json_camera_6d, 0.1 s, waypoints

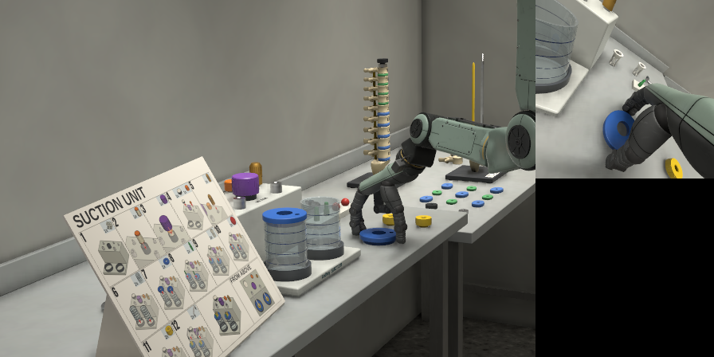R 244 115 1952, 4 98 22, -70 -13 70, 95, tips 19 -1 149, 31 113 150, 8 113 150, -13 49 80. Base. Camera 568, -4 -98 -22
{"arm": {"position": [0.244, 0.115, 1.952], "rotation": [-0.710, 0.179, -0.681, -0.703, -0.128, 0.700], "gripper": 0.095, "thumb": [0.019, -0.001, 0.149], "index": [0.031, 0.113, 0.150], "middle": [0.008, 0.113, 0.150], "ring": [-0.013, 0.049, 0.080]}, "base": [0.000, 0.000, 0.000]}

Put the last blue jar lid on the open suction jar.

{"arm": {"position": [0.244, 0.117, 1.953], "rotation": [-0.717, 0.179, -0.674, -0.696, -0.123, 0.707], "gripper": 0.096, "thumb": [0.019, -0.001, 0.149], "index": [0.031, 0.113, 0.150], "middle": [0.008, 0.113, 0.150], "ring": [-0.013, 0.049, 0.080]}, "base": [-0.001, 0.000, -0.001]}
